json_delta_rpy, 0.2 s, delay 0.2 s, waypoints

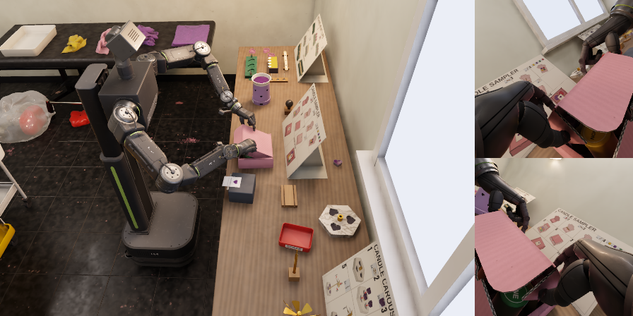R 577 -53 113, 27 43 -86, 72 50 47, 24, tips 12 15 105, 13 65 105, 5 37 63, -8 33 55, -18 33 50. L 571 92 113, 31 -40 -86, -77 43 -48, 24, tips 13 -14 105, 13 -64 105, 5 -37 63, -8 -33 55, -18 -33 50. Base. Camera 641 -1323 1316, -7 71 -70, 100 6 -4

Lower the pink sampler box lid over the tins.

{"right": {"position": {"x": 2.2, "y": -8.9, "z": 2.7}, "rotation": {"roll": 0.0, "pitch": 0.1, "yaw": -0.1}, "grip": 0.44, "thumb": {"thumb_x": 2.5, "thumb_y": -12.1, "thumb_z": 0.0}, "index": {"index_x": 0.0, "index_y": 9.6, "index_z": 0.6}, "middle": {"middle_x": 0.6, "middle_y": -0.6, "middle_z": -0.1}, "ring": {"ring_x": -0.2, "ring_y": 0.1, "ring_z": 0.1}, "little": {"little_x": 0.4, "little_y": 0.1, "little_z": 0.3}}, "left": {"position": {"x": 1.9, "y": 7.8, "z": 5.2}, "rotation": {"roll": -0.1, "pitch": 0.2, "yaw": 0.0}, "grip": 0.41, "thumb": {"thumb_x": 1.0, "thumb_y": 8.1, "thumb_z": -1.0}, "index": {"index_x": 0.0, "index_y": -8.1, "index_z": 0.0}, "middle": {"middle_x": 0.0, "middle_y": 0.0, "middle_z": 0.1}, "ring": {"ring_x": 0.0, "ring_y": 0.0, "ring_z": 0.2}, "little": {"little_x": 0.0, "little_y": 0.0, "little_z": 0.3}}, "base": {"forward": 0.0, "left": 0.4, "turn_left": 0.0}}
